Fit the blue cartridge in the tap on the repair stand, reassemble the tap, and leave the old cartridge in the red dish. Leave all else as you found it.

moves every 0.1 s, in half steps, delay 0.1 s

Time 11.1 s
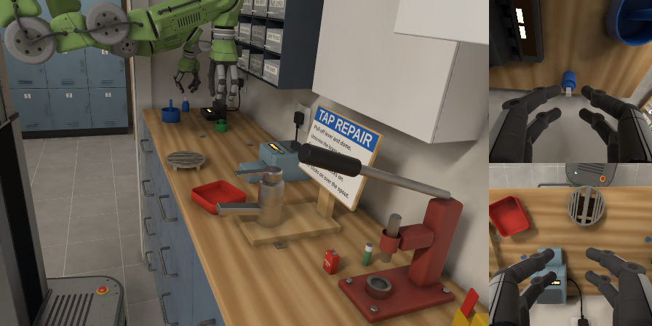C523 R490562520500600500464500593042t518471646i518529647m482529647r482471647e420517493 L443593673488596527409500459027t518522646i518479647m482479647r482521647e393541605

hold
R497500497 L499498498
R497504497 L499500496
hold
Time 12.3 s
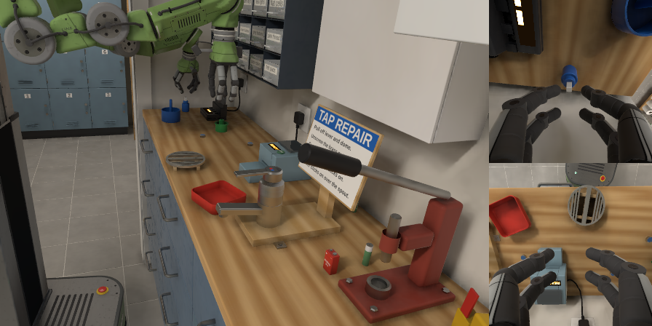C523 R491563519500600500465500594042t518471646i518529647m482529647r482471647e420518493 L441595680486596526411499454027t518522646i518479647m482479647r482521647e394540610

L493536509502498499500
L496532499
L499522496
L497512497500500500500
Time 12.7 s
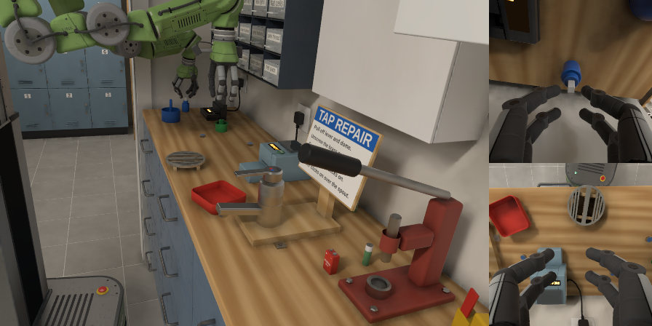C523 R491563520500600500465500594042t518471646i518529647m482529647r482471647e420518493 L440602682486596526412500453027t518522646i518479647m482479647r482521647e394542611

hold
L498498499
hold
hold
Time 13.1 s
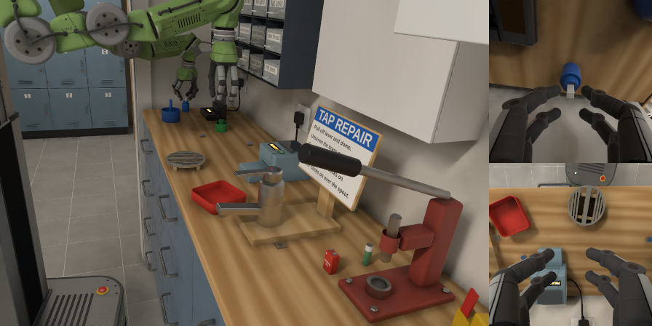C523 R491563519500600500465500594042t518471646i518529647m482529647r482471647e420518493 L440604682486596526412500453027t518522646i518479647m482479647r482521647e394542611

hold
L499496496
L499494496
hold
hold
